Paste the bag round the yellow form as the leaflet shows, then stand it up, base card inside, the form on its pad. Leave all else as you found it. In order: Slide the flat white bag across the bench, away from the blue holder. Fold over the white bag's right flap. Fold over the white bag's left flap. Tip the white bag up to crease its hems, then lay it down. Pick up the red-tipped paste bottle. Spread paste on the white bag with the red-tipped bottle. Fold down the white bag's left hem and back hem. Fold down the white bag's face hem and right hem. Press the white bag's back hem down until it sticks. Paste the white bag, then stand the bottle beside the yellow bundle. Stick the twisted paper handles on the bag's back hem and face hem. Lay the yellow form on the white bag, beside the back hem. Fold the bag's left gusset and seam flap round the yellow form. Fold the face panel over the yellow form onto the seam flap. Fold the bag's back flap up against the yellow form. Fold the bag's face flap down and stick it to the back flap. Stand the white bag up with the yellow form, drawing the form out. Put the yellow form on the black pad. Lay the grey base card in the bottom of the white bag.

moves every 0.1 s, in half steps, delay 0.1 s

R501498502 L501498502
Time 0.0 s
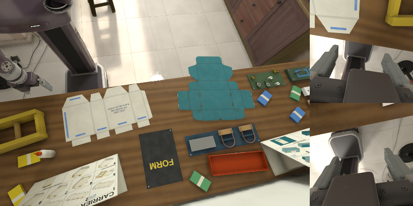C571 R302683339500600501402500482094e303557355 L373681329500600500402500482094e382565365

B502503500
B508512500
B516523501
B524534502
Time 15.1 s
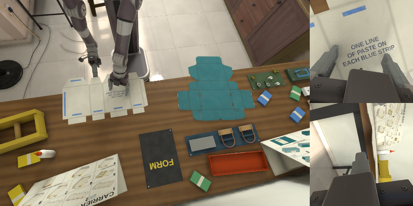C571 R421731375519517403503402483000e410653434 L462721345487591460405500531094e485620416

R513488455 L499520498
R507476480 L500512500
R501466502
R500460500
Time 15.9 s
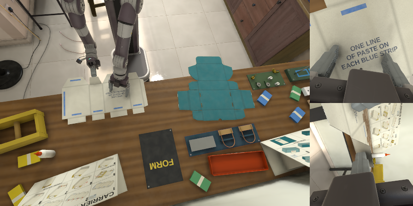C571 R423719365519518403503402482000e413641428 L462723345487591460405500531094e485624417

R509492459
R509506461
R507514466
R505510482
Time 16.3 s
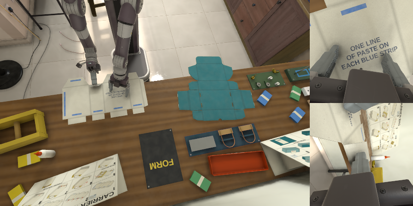C571 R424720357519517403503402483000e414643425 L462723345487591460405500531094e485624417

hold
hold
hold
R499492507
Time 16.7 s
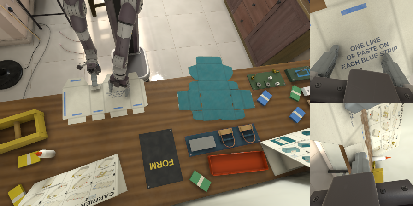C571 R425721356519517403503402483000e415643425 L462723345487591460405500531094e485624417

R497484514
R496482521
R494488531
R489498555
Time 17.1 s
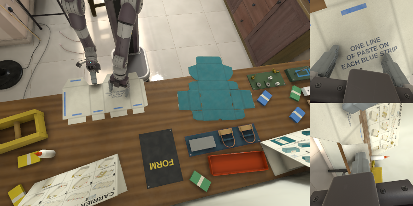C571 R424718361519518403503402483000e414640426 L462723345487591460405500531094e485624417

R486508569e482506514
R492506547e487508506
R498502516
R501500502
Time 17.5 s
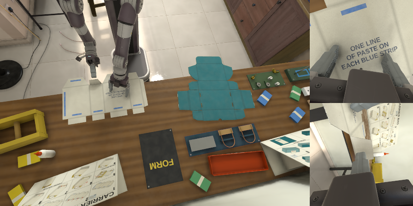C571 R422719370519518403503402483000e411640428 L462723345487591460405500531094e485624417

hold
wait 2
R500498500
R499500498
hold
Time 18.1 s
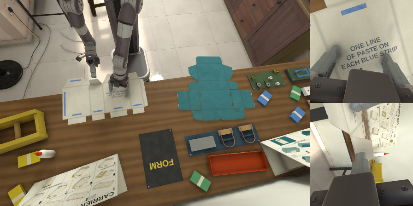C571 R422719370519517403503402483000e411640428 L462723344487591460405500531094e485624417

hold
R501498502
hold
R506510499490500498540
R518528497472500495540
R533532501469500494535
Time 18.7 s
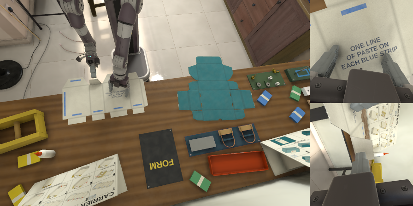C571 R422721370519512402502401488025e413649430 L462723344487591460405500531094e485624417

R549522507483500496500e542558506 Le502510504
R556508504
R560500498
R550498485
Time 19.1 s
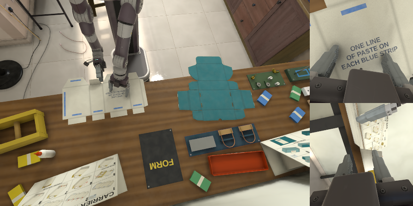C571 R433725370519500402500400500044e423657431 L462723344487591460405500531094e485624417

R532500473
R520500465
R514500461
R507498471
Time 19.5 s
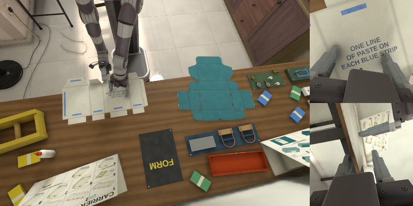C571 R439725363519500402500400500044e427658429 L462723344487591460405500531094e485624417

R503498486500500500500
hold
hold
hold
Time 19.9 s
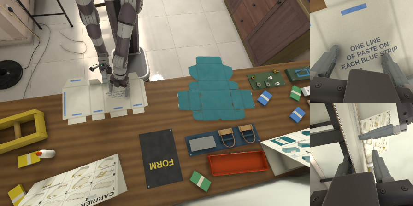C571 R440725360519500402500400500044e427658429 L462723344487591460405500531094e485624417

R501498502500500500460
R501498502500500500460
R500498500500500500476
hold
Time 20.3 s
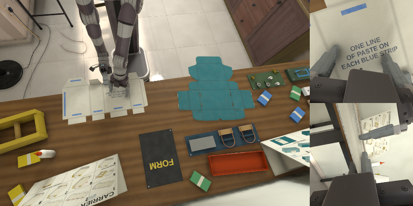C571 R440725360519500402500400500005e427658429 L462723344487591460405500531094e485624417

hold
L502508504
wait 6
R501496502
hold
hold
L503472507500502500460
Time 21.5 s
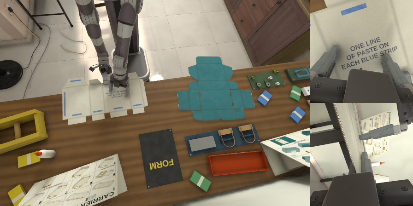C571 R440725360519500402500400500004e426658428 L462723344487591460405500531094e485624417

L508440518498500501460
L519442544489496505460
L534468579480492509460
L542486597474490511460
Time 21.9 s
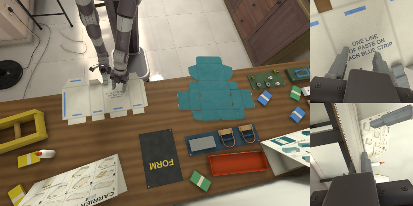C571 R440725360519500402500400500004e427657428 L465714351485588454404499529031e486605418

L543496601473490514484
L547500599470486511500e503494516
L548500597467480503500e488518518
L550504596462478499500e476544526
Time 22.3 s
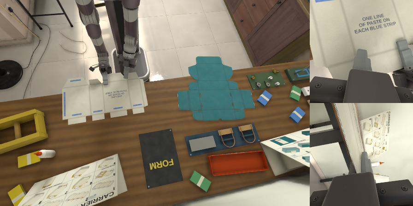C571 R440725360519500402500400500004e426657429 L474713372484574435402496520000e486603423

L547512589458478498500e469578529
L535534561451484502500
L521560534442492503500
L510572513442498503500
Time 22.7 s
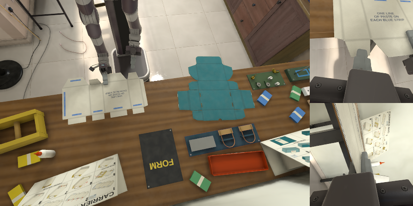C571 R440725360519500402500400500004e426657429 L482719387493549413400500507000e481628430

L505570502449500502500
L502542484468500501500
L498514466
L497500453498500501500
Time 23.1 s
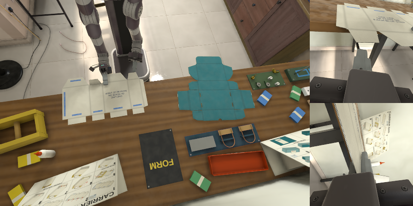C571 R440725360519500402500400500004e427657429 L483731384493521402400501507000e485651437

L498494455
L496478480
L495462504
L498458510
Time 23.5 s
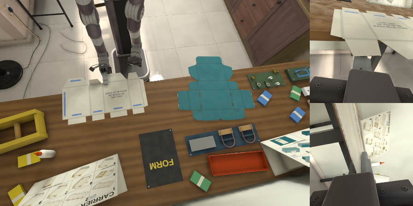C571 R440725360519500402500400500004e427657429 L482728377493521402400500507000e485646434

L502456499
L504460485
L505468472
L508478464
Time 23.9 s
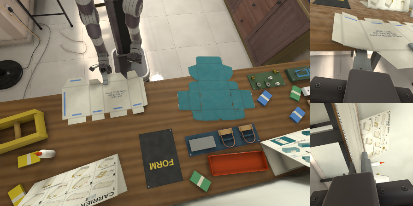C571 R440725360519500402500400500004e427657429 L482720376493521402400500507000e485638430

L509488459
L509502461
L509510466
L506506478
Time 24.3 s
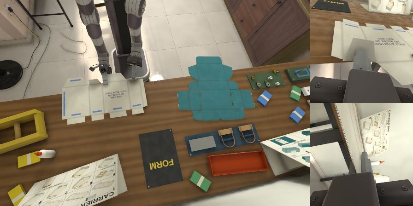C571 R440725360518500402500400500004e427657429 L484719367493521402400500507000e489639428

hold
L501498502
L500498504
L499492509
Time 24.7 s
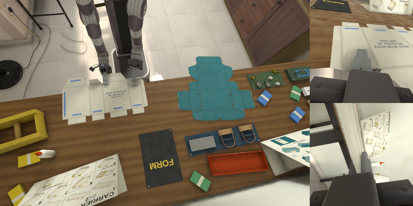C571 R440725360519500402500400500004e427657429 L484719365493521402400500507000e489639428

L498486516
L496488526
L495492535
L493502555
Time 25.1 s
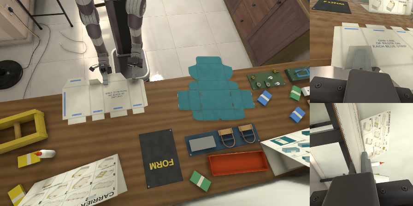C571 R440725360519500402500400500004e426657429 L484717369493521402400500507000e487636428

L491510571
L496508552
L500502520
hold
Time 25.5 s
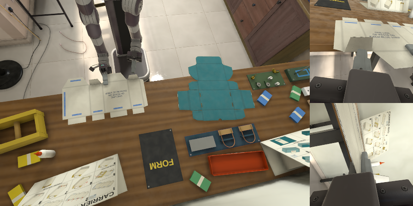C571 R440725360519500402500400500004e426657429 L483719380493521402400500507000e484639432

hold
L501498502
hold
L499498503
hold
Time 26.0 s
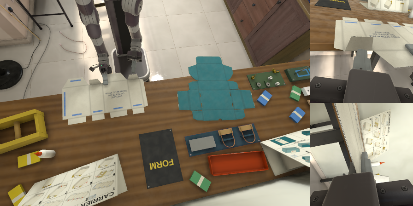C571 R440725360519500402500400500004e426657429 L482719380493521402400500507000e483639432

L499498503
hold
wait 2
R502468499514500503500 L519484535500500500540
R501440497531500506500 L539470566502500499540
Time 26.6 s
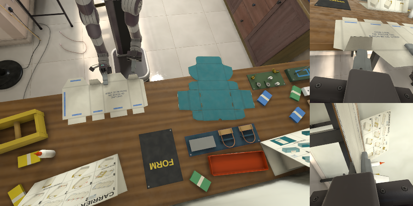C571 R440725360519502402500400498004e427652427 L483718381493521402400500507000e484638433

R503428497536500508500 L554460566511502500540
R503428497534500507500 L566454552521504498540
R502432495535500507500 L576448539531506495540
R503434492535500507500 L582446528539508494525
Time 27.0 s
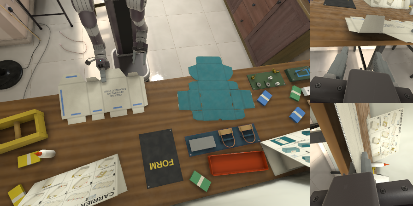C571 R440710359518528406505404472004e428621421 L495710394492532406400501509080e498623427

R503434492536500508500 L583442525541510495500
R503436492538500508500 L581442526541510495500
R501440493538500508500 L582442528541510495500
R500448496538500508500 L580442529541510495500
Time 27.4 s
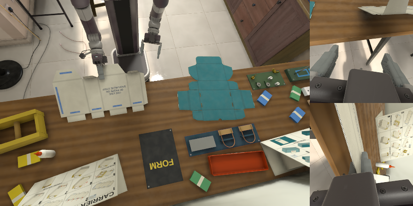C571 R440696357516554417510416447004e428595422 L513698399488560421401502517094e527593428

R501458497540500507500 L580440529543510494500
R500466500541498509500 L575444529541510493500
R498474510541498509500 L550464520526506495500
R496480521541498509500 L521486508
